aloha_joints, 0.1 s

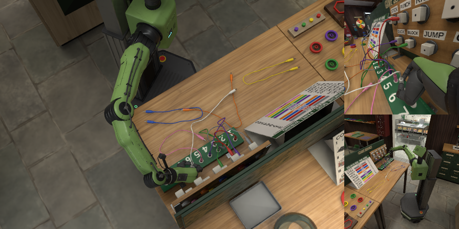R joints -35 108 61 65 131, 466 -502 878, -6 61 -79, 99 13 2, 1, tips 18 35 106, 18 58 109, 7 45 63, -10 43 56. Torso joints 503. Base. Camera 653 -865 2512, -21 30 -93, 90 44 -6
[-0.617, 1.890, 1.070, 1.137, 2.287, 0.01, 0.018, 0.035, 0.106, 0.018, 0.058, 0.109, 0.007, 0.045, 0.063, -0.010, 0.043, 0.056, 0.503, 0.000, 0.000, 0.000]

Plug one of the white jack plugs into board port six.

[-0.616, 1.890, 1.071, 1.136, 2.287, 0.00, 0.019, 0.039, 0.104, 0.019, 0.054, 0.107, 0.007, 0.044, 0.063, -0.010, 0.043, 0.057, 0.503, 0.000, 0.000, 0.000]
